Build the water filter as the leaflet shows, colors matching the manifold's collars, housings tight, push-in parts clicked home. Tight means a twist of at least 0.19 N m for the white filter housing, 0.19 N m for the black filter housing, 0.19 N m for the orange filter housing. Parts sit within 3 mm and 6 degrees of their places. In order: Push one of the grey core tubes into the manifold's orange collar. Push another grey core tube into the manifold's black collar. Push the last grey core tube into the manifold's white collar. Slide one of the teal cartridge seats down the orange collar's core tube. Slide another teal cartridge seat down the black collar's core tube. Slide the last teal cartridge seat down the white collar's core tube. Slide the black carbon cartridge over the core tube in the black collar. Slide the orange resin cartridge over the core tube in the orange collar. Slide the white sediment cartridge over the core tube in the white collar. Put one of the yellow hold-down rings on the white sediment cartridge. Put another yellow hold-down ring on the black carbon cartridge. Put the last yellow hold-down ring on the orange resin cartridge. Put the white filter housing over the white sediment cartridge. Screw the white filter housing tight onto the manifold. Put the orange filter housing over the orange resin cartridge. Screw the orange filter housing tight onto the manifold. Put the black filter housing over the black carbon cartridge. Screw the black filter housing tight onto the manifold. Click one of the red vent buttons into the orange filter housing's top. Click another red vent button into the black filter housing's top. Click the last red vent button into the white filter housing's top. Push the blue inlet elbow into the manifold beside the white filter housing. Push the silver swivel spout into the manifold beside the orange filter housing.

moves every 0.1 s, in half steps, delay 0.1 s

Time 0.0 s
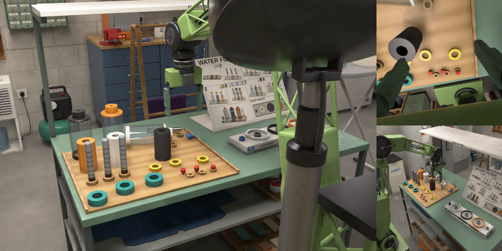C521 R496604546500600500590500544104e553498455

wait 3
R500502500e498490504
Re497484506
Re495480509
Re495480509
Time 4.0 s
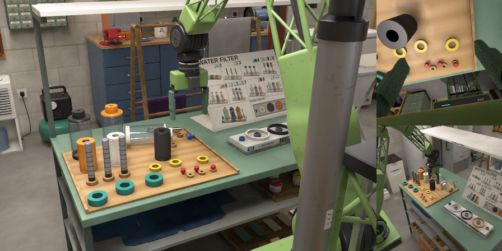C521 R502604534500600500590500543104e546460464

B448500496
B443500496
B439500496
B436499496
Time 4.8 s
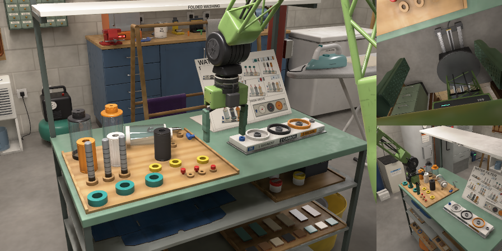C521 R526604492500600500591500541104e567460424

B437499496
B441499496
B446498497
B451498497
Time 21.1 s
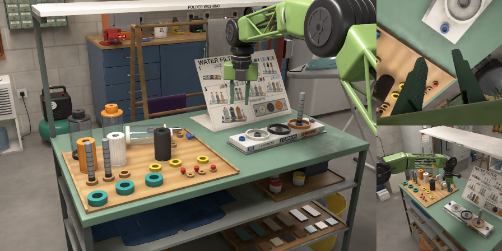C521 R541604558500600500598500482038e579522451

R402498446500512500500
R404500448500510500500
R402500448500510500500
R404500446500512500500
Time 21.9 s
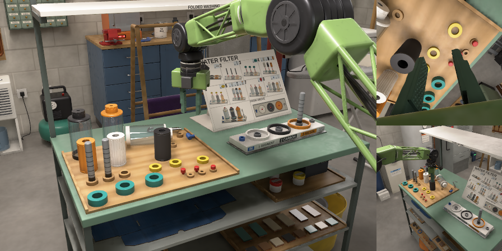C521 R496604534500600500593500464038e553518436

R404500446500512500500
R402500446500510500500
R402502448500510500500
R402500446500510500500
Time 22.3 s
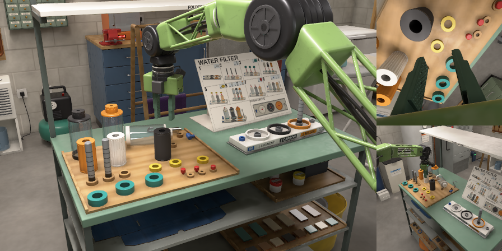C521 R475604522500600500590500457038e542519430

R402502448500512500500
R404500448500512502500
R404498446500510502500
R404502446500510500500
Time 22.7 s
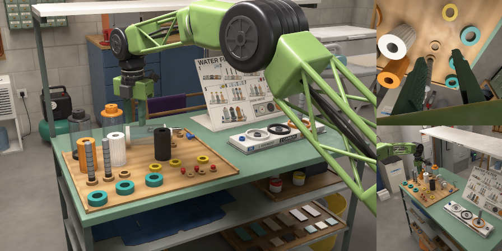C521 R455603511500600500586500449038e530523424

R408506449500510500500
R432516463500508500500
R459524478
R481522492498502502500
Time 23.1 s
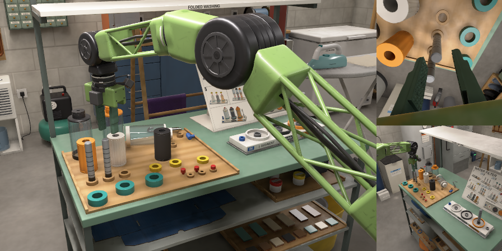C521 R440606503501600501583500445038e521528421

hold
hold
R500500498500500500500
R500504500
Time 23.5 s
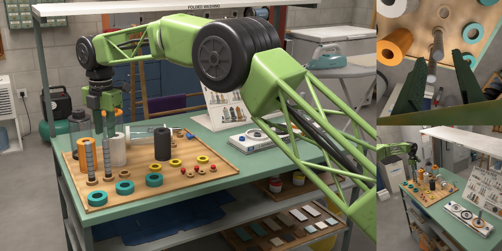C521 R439608502500600500583500444038e520530421

R500522500
R498546500
R498562500
R498568500
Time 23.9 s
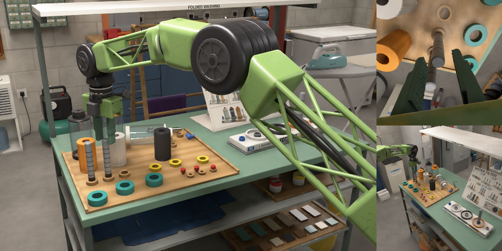C521 R439614502500600500583500444038e519531421

R498568500
R498564500
R500548500
R500534500
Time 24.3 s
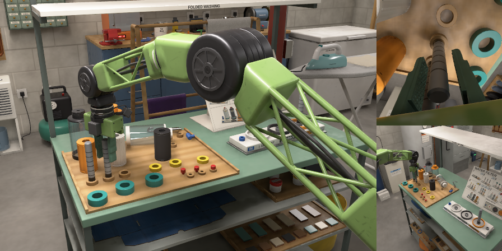C521 R438628502500600500583500444038e518535423

R500518500
hold
hold
R500500500500500500462
hold
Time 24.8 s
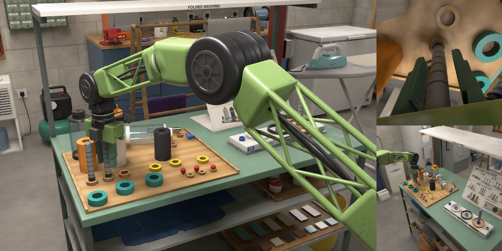C521 R438631502500600500583500444038e517536424

hold
hold
hold
hold
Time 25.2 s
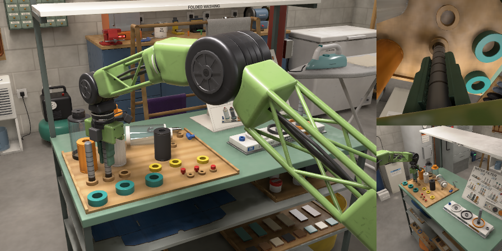C521 R438631502500600500583500444019e517536424

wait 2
R500482500
R506466503
R540462518500494500500
R576472534500488500500
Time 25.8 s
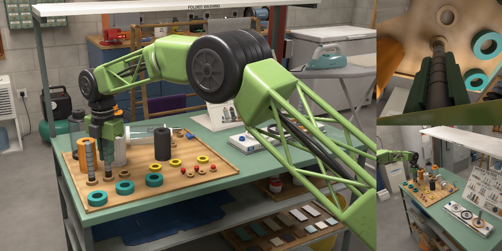C521 R440627503500600500583500445019e520533423

R597474544500486500500
R599474544500486500500
R601474546500486498500
R601474546500486498500
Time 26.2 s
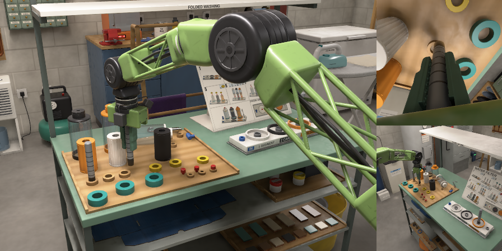C521 R460621512500600500589500454019e533524427

R597476546500484500500
R599476546500484500500
R601474546500486500500
R599474544500486498500
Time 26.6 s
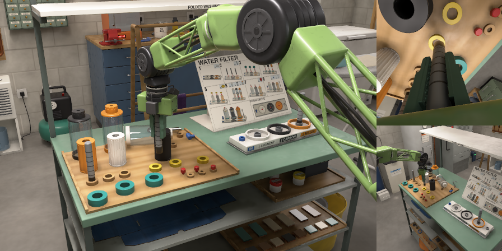C521 R479617521500600500593500463019e543519430

R599476546500486498500
R599476546500486500500
R601474546500486500500
R597476546500484500500
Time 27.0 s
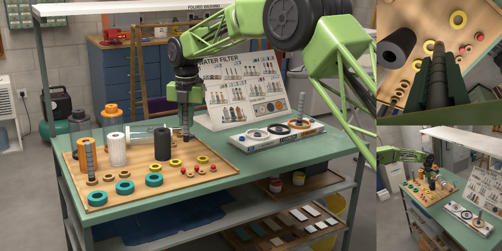C521 R503611531500600500597500474019e559514435

R596488550500484500500
R596500554500486500500
R595510558500486498500
R595512560500486498500
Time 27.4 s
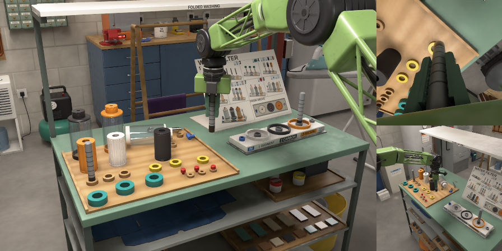C521 R521609541499600500599501484019e567514440

R593512560500486500500
R595512560502486500500
R595512560502484500500
R593514559500484500500
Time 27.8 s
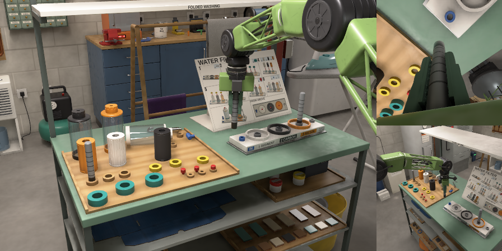C521 R541611554500600500600500495019e578519448

R593514560500486500500
R593512560502486500500
R595514560500486500500
R595512558500486498500
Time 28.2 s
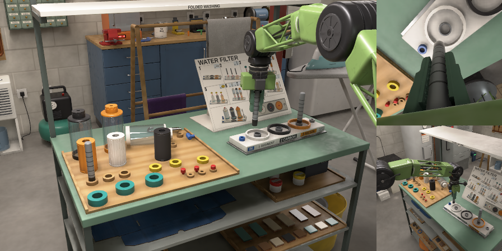C521 R561614567500600500600500506019e589526457

R593514560500486498500
R587514557502486500500
R565526541502490500500
R537530522500494500500
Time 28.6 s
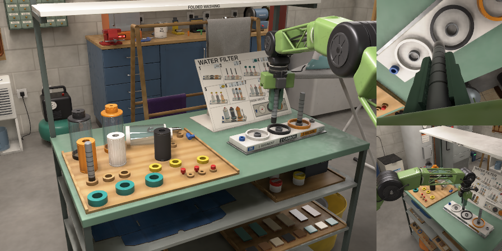C521 R583617580500600500598500517019e601540468

R513520509
hold
hold
hold
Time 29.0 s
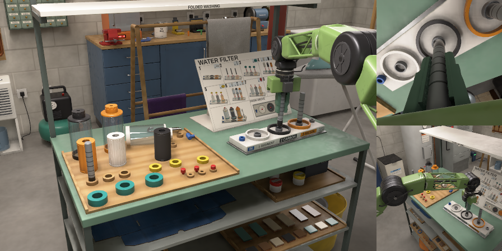C521 R586621582500600500598500519019e602542469

R500504500
R500506500
R498510500
R498512500
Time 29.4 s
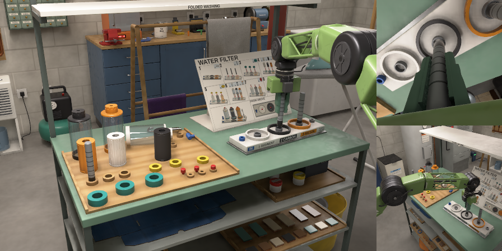C521 R586621582500600500598500519019e602542469

R500512500
R500510500
R500510500
R500510500
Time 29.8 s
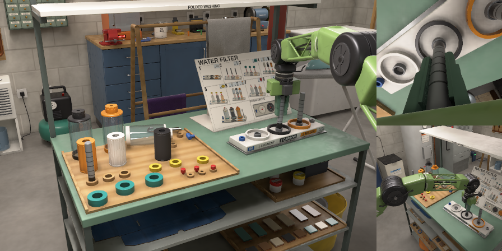C521 R586624582500600500598500519019e602543469

R500510500
R500510500
R500510500
R500514500
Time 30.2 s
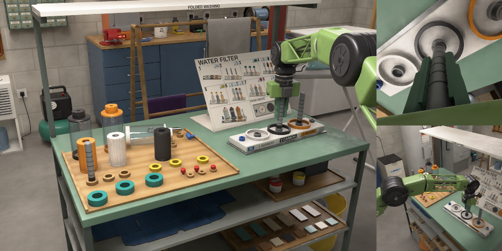C521 R586626582500600500598500519019e602543470

R500518500
R500502500500500500500
hold
hold
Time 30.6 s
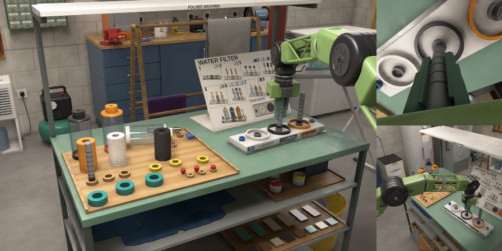C521 R586626582500600500598500519019e602543470

hold
hold
hold
R500496500
R500492500
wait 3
R500496500500500500510
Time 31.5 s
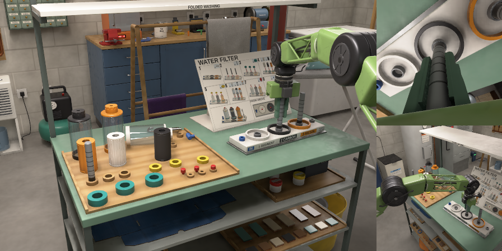C521 R586626582500600500598500519019e602543469

R500498500500500500513
R500504500
R500502500
R500478500
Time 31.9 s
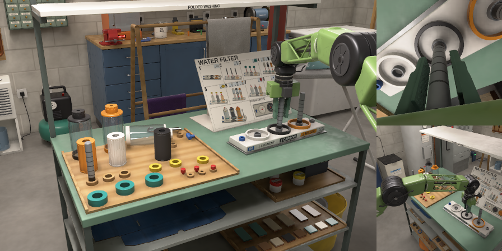C521 R586626582500600500598500519032e602543469

R500452500
R500434500
R500430500
R500428500
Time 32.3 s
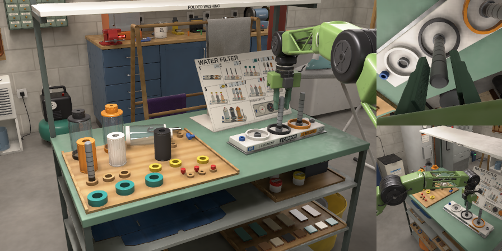C521 R586615582500600500598500519032e602541469

R496430496500500500506
R468444483500496500500
R436462467500492500500
R415480455500492500500
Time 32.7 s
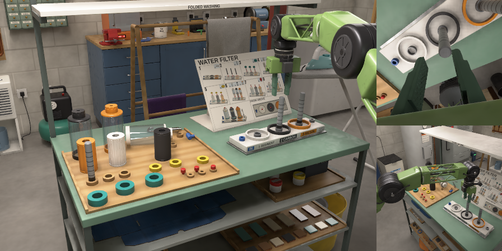C521 R581602580500600500598500521038e601538467

R406494450500492500500
R404500446500490500500
R402502446500490500500
R402502446500490500500
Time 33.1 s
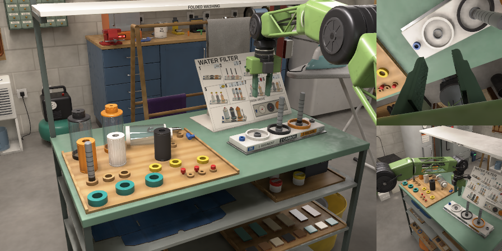C521 R559601568500600500596500528038e587525456

R402502448500492500500
R402500446498492500500
R402502448498490500500
R402504448500490500500
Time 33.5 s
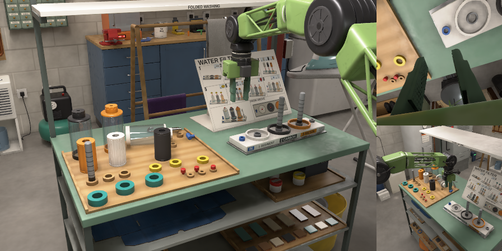C521 R540601558500600500594500534038e579521450

R404502446500490500500
R402502448500492500500
R402504448500492500500
R402502448500490500500
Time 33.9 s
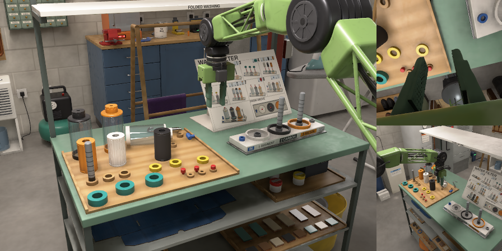C521 R517602545501600500591499541038e564518442

R404500448500490502500
R402502448498490502500
R402502446498492500500
R402504446500492500500
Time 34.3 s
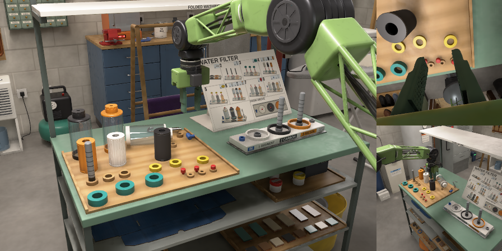C521 R496602534500600500588500547038e553518436

R402504446500490500500
R404502448500490500500
R402504448500490500500
R402502448500492500500
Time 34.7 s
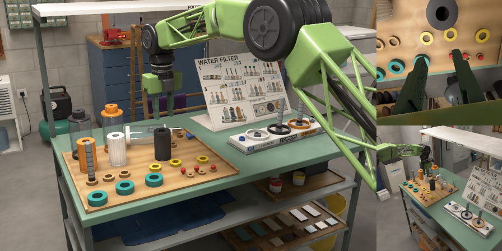C521 R475603522501600500585499553038e541520430

R402502448500492500500
R402504448500490502500
R402502446500490502500
R402502448500490500500
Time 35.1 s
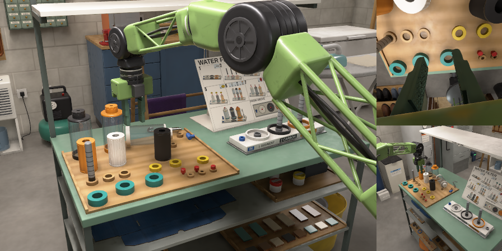C521 R454603511500600501581500559038e529524424

R402506448500492500500
R404504448498492500500
R408506451498492500500
R432518463500492500500
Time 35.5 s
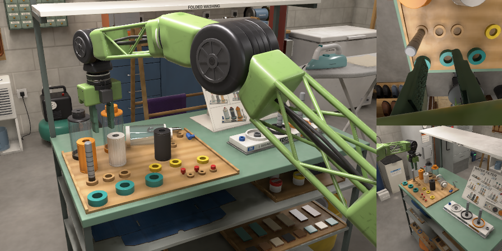C521 R435604501501600500577500563038e519531421

R459526476
R481518490
hold
hold
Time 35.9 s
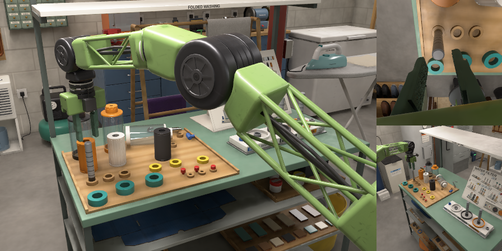C521 R427608497501600500576499565038e512537419

hold
R500526500
R500548500
R500566502
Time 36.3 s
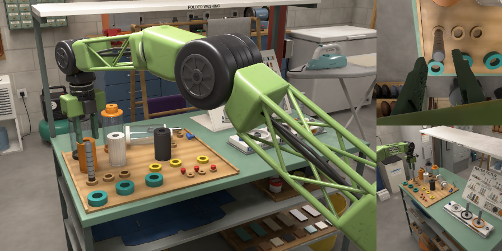C521 R427613497501600500576500565038e512538419

R500566502
R500566502500500502500
R500562500
R500548500
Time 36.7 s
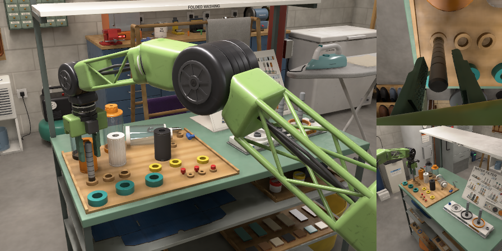C521 R427625497500600500576500565038e511540420

R500534500
R500518500
hold
hold
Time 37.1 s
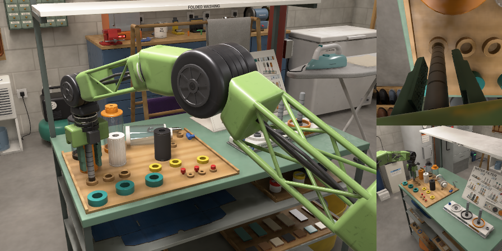C521 R427631497500600500576500565038e510542421

R500500500500500500462
hold
hold
hold
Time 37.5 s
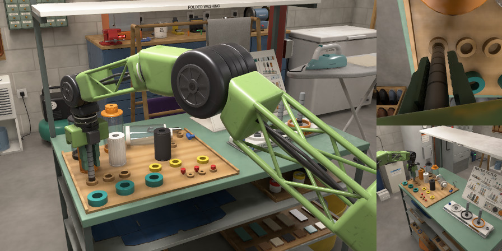C521 R427632497500600500576500565019e510542421

hold
hold
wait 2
R500482500
R506464503
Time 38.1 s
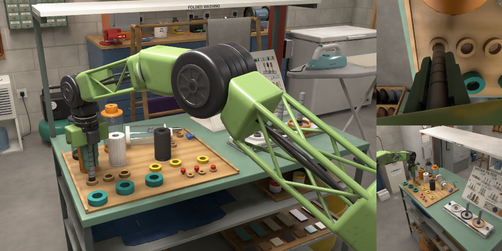C521 R427631497500600500576500565019e511541421

R534454516500504500500
R568460533500506498500
R589466543500508500500
R597474546500510500500
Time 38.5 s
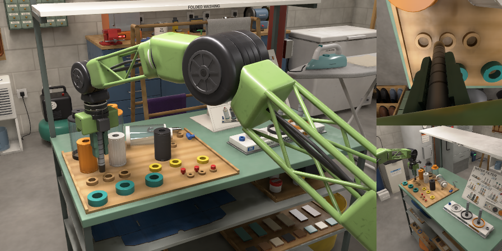C521 R440622503500600500578500562019e519533423

R599478546500512500500
R600480548500512500500
R600478548500510498500
R600478548500510498500
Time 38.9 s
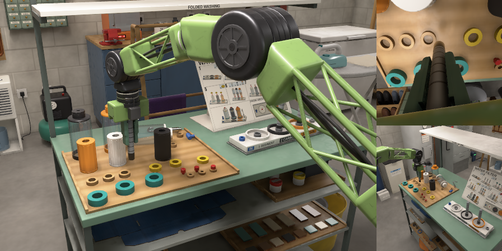C521 R461618513500600500583500556019e532524427

R598478548500510500500
R600480548500510500500
R600478548500512500500
R599478546500512498500
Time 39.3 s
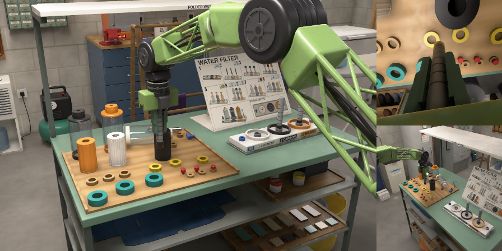C521 R482613523499600500587500549019e545518431

R600480548500510498500
R600480548500510500500
R600478548500510500500
R600478548500510500500
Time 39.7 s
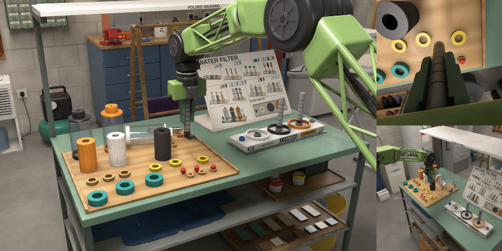C521 R504608533500600500591500542019e558515436

R598482548500512498500
R600484550500512498500
R596498552500510500500
R594514556500510500500
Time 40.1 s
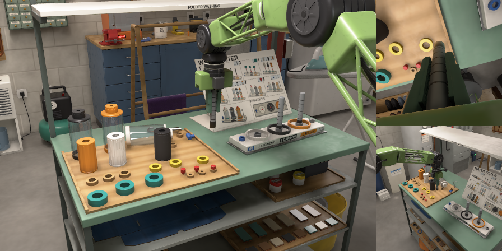C521 R525606544500600500594500534019e569515441

R591526559500510500500
R591530561502512500500
R591528561502512500500
R591530559500510500500
